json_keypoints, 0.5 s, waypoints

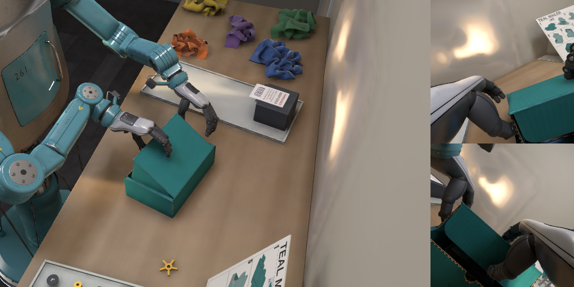R 497 -35 978, 49 -1 -87, 87 -11 49, 56, tips 14 13 125, 21 81 125, 4 88 126. L 562 99 957, 16 -37 -91, -99 -1 -17, 59, tips 15 -10 125, 21 -84 126, 4 -84 125. Base. Camera 838 -803 1883, -16 68 -72, 95 30 7
{"right": {"points": [438.3, -33.3, 1082.8, 463.9, -30.6, 959.6, 529.7, -39.2, 996.5], "thumb": [14.5, 13.3, 124.7], "index": [21.0, 80.6, 125.3], "middle": [4.2, 87.8, 125.6]}, "left": {"points": [542.4, 143.7, 1066.7, 522.8, 98.5, 950.3, 601.2, 99.6, 963.9], "thumb": [15.3, -9.8, 124.6], "index": [21.3, -84.2, 125.6], "middle": [4.3, -84.4, 125.4]}, "base": [0.0, 0.0, 0.000]}

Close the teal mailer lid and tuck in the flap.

{"right": {"points": [445.2, -26.4, 1072.2, 455.3, -27.2, 949.2, 509.8, -34.0, 967.3], "thumb": [14.5, 18.5, 123.7], "index": [20.9, 75.2, 125.2], "middle": [4.2, 84.4, 124.7]}, "left": {"points": [541.4, 142.1, 1058.9, 520.5, 97.0, 942.0, 602.2, 98.0, 956.5], "thumb": [14.4, -6.7, 124.7], "index": [21.2, -84.1, 125.7], "middle": [4.4, -84.1, 125.4]}}
